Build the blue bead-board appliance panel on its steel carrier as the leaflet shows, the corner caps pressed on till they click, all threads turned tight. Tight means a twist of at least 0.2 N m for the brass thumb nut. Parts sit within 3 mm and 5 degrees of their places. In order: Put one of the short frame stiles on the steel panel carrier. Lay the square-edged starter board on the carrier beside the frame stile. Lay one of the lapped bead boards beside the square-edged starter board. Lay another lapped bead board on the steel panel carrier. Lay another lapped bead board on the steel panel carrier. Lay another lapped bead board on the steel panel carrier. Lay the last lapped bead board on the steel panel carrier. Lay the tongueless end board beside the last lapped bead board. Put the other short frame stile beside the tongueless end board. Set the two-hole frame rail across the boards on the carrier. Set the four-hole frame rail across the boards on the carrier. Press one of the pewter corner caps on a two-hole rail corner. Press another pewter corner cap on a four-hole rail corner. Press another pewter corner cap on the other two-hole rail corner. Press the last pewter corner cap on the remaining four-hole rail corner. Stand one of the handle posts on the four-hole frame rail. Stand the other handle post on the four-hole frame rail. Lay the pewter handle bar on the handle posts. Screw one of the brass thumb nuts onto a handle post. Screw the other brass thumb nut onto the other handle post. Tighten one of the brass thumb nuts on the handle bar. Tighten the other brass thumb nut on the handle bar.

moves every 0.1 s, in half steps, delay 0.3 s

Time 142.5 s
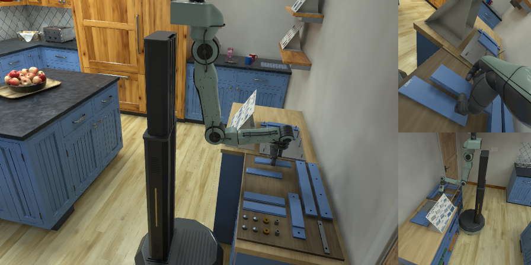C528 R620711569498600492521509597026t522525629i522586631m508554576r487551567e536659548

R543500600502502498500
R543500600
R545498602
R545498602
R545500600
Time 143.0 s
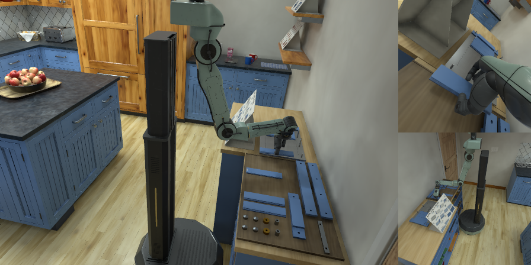C528 R631711594498600492521509597026t522525629i522586631m508554576r487551567e546655554

R545500600
R545498600
R542498594
R539498587
R532498572502502500500
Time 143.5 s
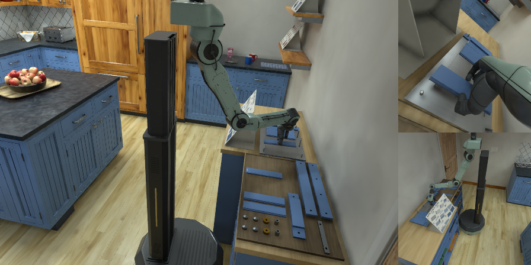C528 R643711622498600492521509597026t522525629i522586631m508554576r487551567e562647566

R525498555
R515500530502500498500
hold
R500500498
hold
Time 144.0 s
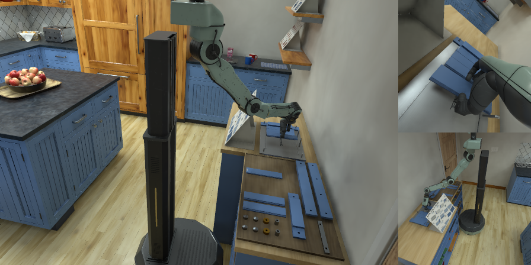C528 R652711644497600492522509597026t522525629i522586631m508554576r487551567e578632581

R500500500
Rt499508497
hold
R500502500
hold
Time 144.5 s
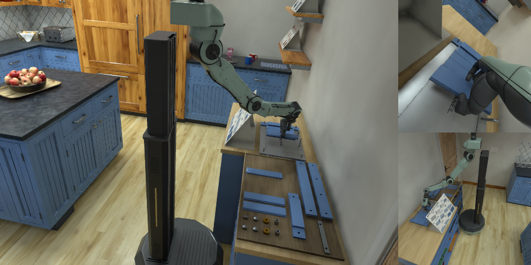C528 R653711645498600492522508597026t522525629i522586631m508554576r487551567e578631581

hold
R502498500
hold
R500502500
R500516500e500516500
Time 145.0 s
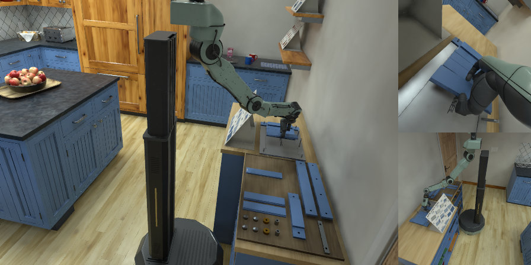C528 R653712646498600492522508597026t521525629i522586631m508554576r487551567e579631581

R500530500e500534500
R500536498e498540500
R500528500e498532500
R500514500e500516500
hold
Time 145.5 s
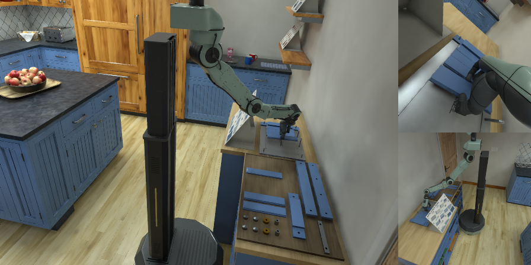C528 R653716645498600492522508597026t521525629i522586631m508554576r487551567e579634581

hold
hold
hold
R500496498503502504500
R498494498508502509500
R498496498
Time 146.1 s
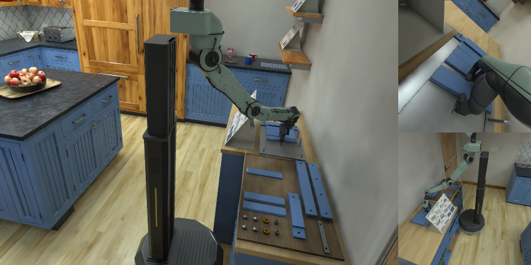C528 R653719645498600492522508597026t521525629i522586631m508554576r487551567e579638581

R500500498
hold
hold
hold
hold
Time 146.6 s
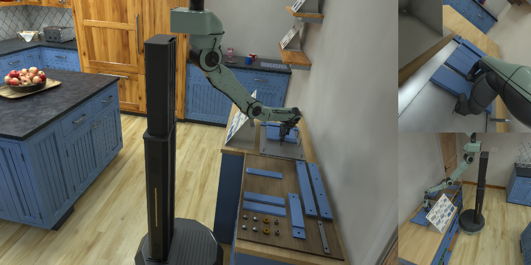C528 R653719645494600496522506597026t521525629i522586631m508554576r487551567e580637581

hold
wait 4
R500504500500502498500
R500508500501502496500
R500510500501500496500
R500510498
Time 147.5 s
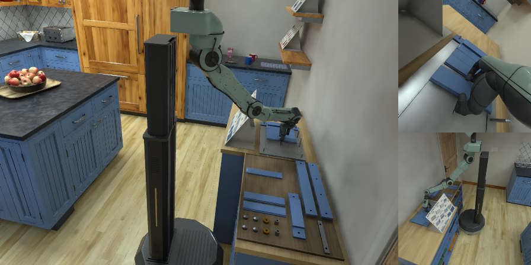C528 R653719645494600496522506597026t521525629i522586631m508554576r487551567e580637581

R496508501
R496504501
R496504501500500502500
R496504501501500506500
R498502500
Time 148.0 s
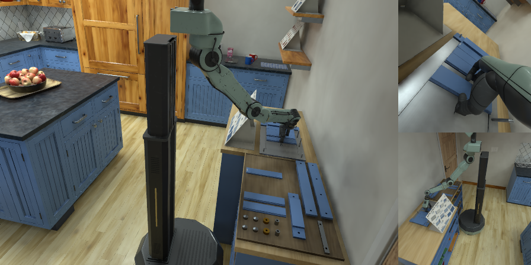C528 R653721645496600496523505597026t521525629i522586631m508554576r487551567e579638580

hold
hold
Rt501506498i501493497
R498500500502500500500t500502499i500497499
R498500500506500497500t500499500i500501500
R496500501509498494500
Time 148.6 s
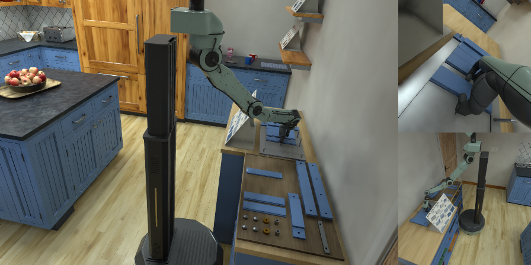C528 R653722645494600497523505597026t521525629i522586631m508554576r487551567e580637581

R499498504511498494500t500498500i500501500
R501498508513498494500t500498500i500503500m500499502r500499502
R504498513515500493500m500499504r500499504
R505498515515500493500m500499505r500499504
R505498515511500494500
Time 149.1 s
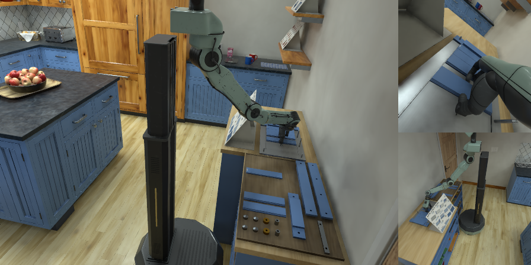C528 R652722646497600503522498597027t521524629i522587631m508554576r487551567e578640579

R505498515507500495500t501500500m500500503r500499502
R502500514r500499502
R502500512502500500500
R501500508
R501500504
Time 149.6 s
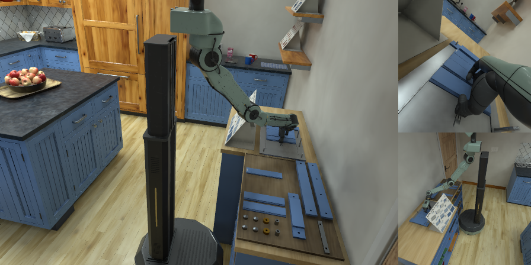C528 R654721651503599514521485597030t521523629i522590631m508553582r487550572e577641578

hold
hold
R500496498
R499494494
Rm500499503r500500502
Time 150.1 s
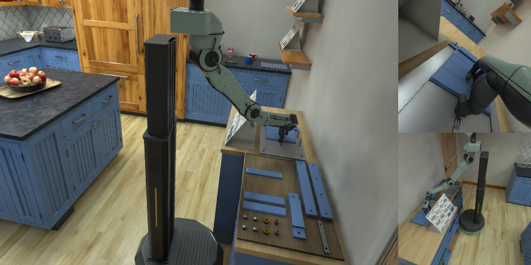C528 R654721653503599515522485596030t521523629i522590631m508553582r487549573e578640579

Rm500499505r500499504
Rm500500505r500499505
Rm500500504
Rr500500502
R500490500m500500502r500500501e502488500
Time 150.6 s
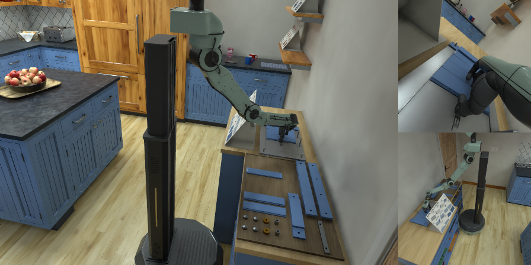C528 R654720652503599515522485596029t521523629i522590631m508552586r487549576e577641578

R500474500r500500501e502472500
R500458500e500462500
R500454500e498460498
R498456498e500460498
R498466498e502458502
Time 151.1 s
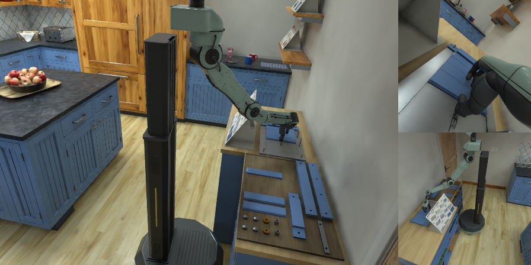C528 R654716652503599515522485596029t521523629i522590631m508552589r487548579e577638578

R500482500e504472501
hold
hold
hold
hold
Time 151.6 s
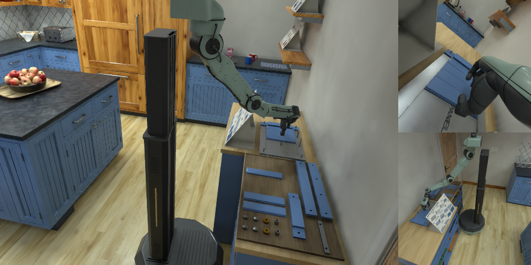C528 R654708652503599515522485596029t521523629i522590631m508552590r487548579e577628578

R490500475t500499500i499501500
R479502449
R472504428498500500500t500499501
R468502414496498501500
R464504405
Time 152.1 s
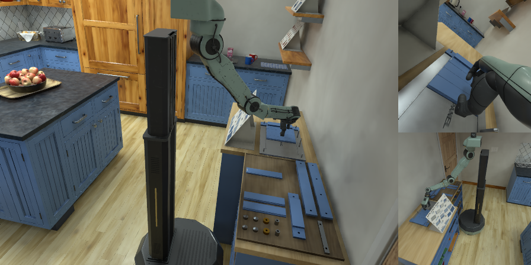C528 R652708647503599515521485597030t521522629i522590631m508553590r487548580e572633574

R462506403496500503500
R462508403494500503500
R461506401492500503500
R461506401492500503500
R462506403
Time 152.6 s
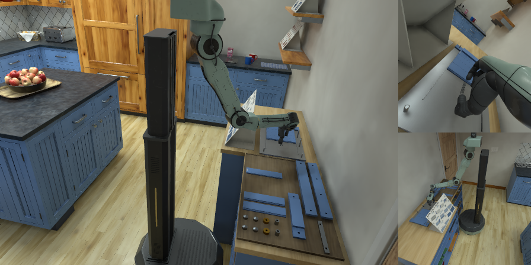C528 R643709624503599512521488597031t521522630i522591631m508553590r487548580e560644563

R462504403494498503500
R461504401492498503500
R462506403492500501500
R462506403492500501500
R461506401492500503500
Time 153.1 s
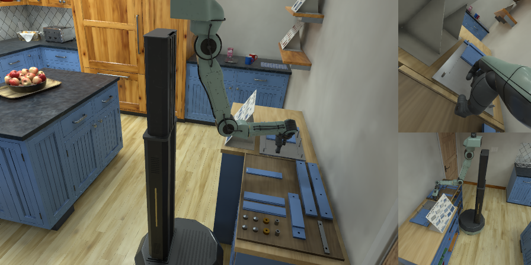C528 R632710597502600507521493598031t521522630i522591631m508553590r487548580e546650553

R461506401492500503500
R463506401492500503500
R464504403492498503500
R462504403492498503500
R461506401492500503500
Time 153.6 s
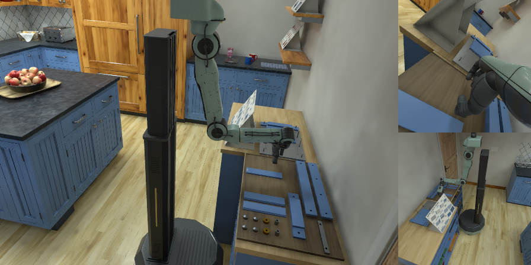C528 R621711570501600502521498598031t521522630i522591631m508553590r487548580e534653547

R461506401
R462504403494500501500
R462504403492498501500
R461506401492498503500
R461506401
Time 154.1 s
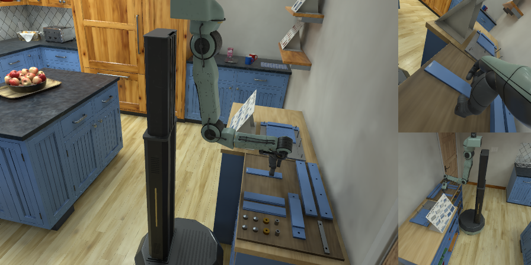C528 R610713543500600498521502598031t521522630i522591631m508553590r487548580e529654543

R462506403496500503500
R464504405
R467504412
R472502430
R479502447
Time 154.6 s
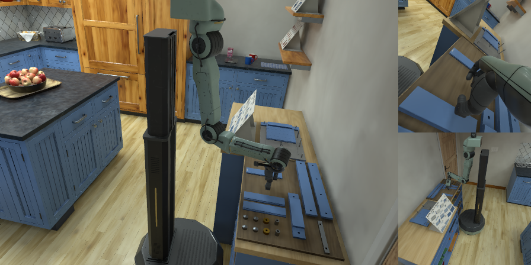C528 R600714516500600494520506598031t521522630i522591631m508553590r487548580e528654539

R491500471
R496500490
hold
hold
R502522502498500500500
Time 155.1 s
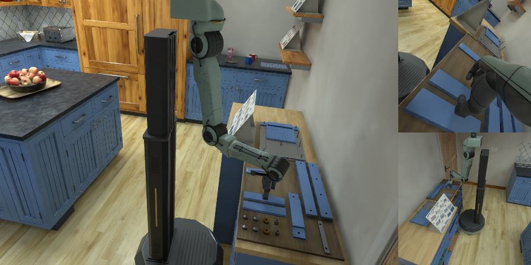C528 R594715502499600494520506598031t521522630i522591631m508553590r487548580e531653533

R502542502496500503500
R502542502
R502530500
R500516500
R498504500500500498500
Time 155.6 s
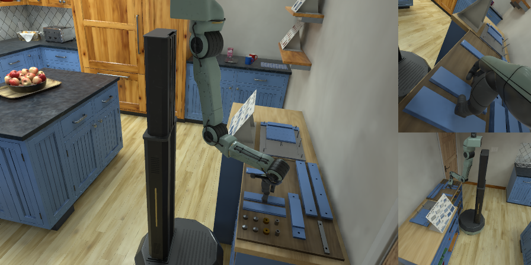C528 R594721502497600492520508598031t521522630i522591631m508553590r487548580e531653533

hold
hold
Rt500502499i500498500
Rt501505499i501495500
hold
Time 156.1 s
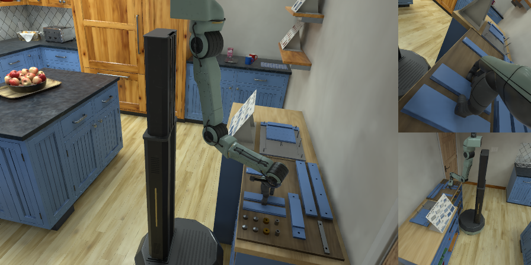C528 R594724502498600492520508598031t521522630i522591631m508553590r487548580e531653533

hold
Rt500499500i500498499
Rt500502500i501495498m500500498r500500498
Rt500506499i501492497m500500496r500500496
Rt500507498
Rt501509497i501491498m500500496r500500496
